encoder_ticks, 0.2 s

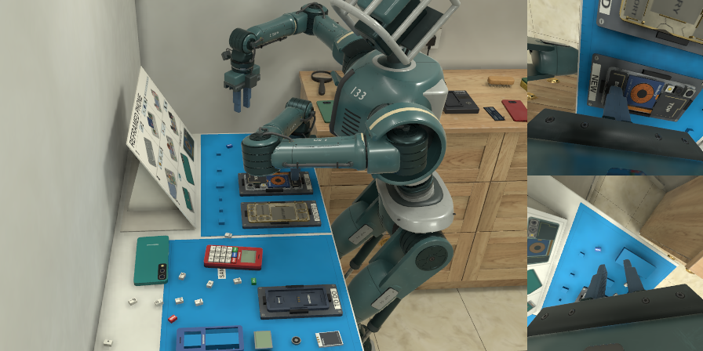R joints 91 78 -89 121 -89 92 -91, 367 -337 130, 0 0 -100, -71 -71 0, 30. L joints 82 -8 -101 109 -101 83 28, 229 -104 31, 0 0 -100, 100 1 0, 0. Torso joints 353. Base. Camera 465 1321 1032, -8 -82 -57, -100 8 3
3083,2933,1038,3426,1037,3095,1007,30,2985,1961,893,3286,904,2988,2369,0,353,0,0,2048

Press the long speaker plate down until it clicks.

3083,2932,1038,3426,1037,3094,1007,31,2983,1961,891,3285,903,2987,2369,0,353,0,0,2048
